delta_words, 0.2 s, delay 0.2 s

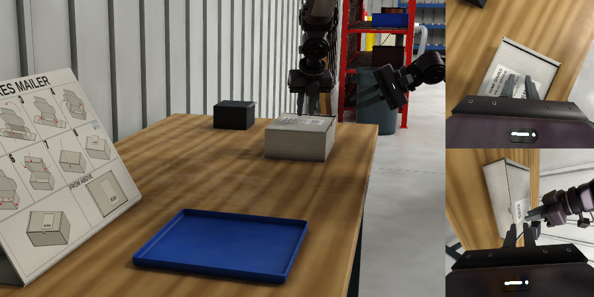R 358 264 1631, -85 47 24, -45 -88 13, 14. L 231 297 1689, -3 91 42, 100 0 7, 22. Base. Camera 400, 0 23 97, 100 0 0

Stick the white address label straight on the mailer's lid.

R right 1 L right 28 down 13 near 7 tipaway 0 B500500500
